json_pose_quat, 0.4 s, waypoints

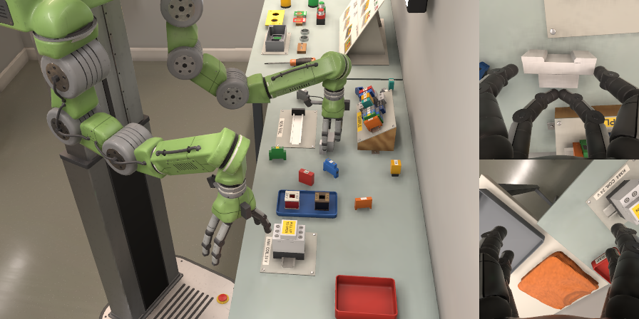R 486 -206 193, 0 0 -100, 35 94 0, 126, tips 18 -74 147, 18 74 147, -18 74 147, -18 -74 147. L 423 439 45, 0 0 -100, -34 94 0, 94, tips 18 51 147, 18 -60 147, -18 -7 148, -18 7 148. Base. Camera 1037 -947 1142, -46 64 -62, 84 53 -7
{"right": {"position": [0.486, -0.206, 0.193], "rotation": [0.000, 0.175, 0.985, 0.000], "gripper": 0.126, "thumb": [0.018, -0.074, 0.147], "index": [0.018, 0.074, 0.147], "middle": [-0.018, 0.074, 0.147], "ring": [-0.018, -0.074, 0.147]}, "left": {"position": [0.423, 0.439, 0.045], "rotation": [0.002, -0.170, 0.985, 0.002], "gripper": 0.094, "thumb": [0.018, 0.051, 0.147], "index": [0.018, -0.060, 0.147], "middle": [-0.018, -0.007, 0.148], "ring": [-0.018, 0.007, 0.148]}, "base": [0.000, 0.000, 0.000]}

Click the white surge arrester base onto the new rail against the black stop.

{"left": {"position": [0.424, 0.439, 0.027], "rotation": [0.003, -0.170, 0.985, 0.002], "gripper": 0.084, "thumb": [0.018, 0.046, 0.147], "index": [0.018, -0.053, 0.147], "middle": [-0.018, -0.004, 0.146], "ring": [-0.018, 0.003, 0.146]}}
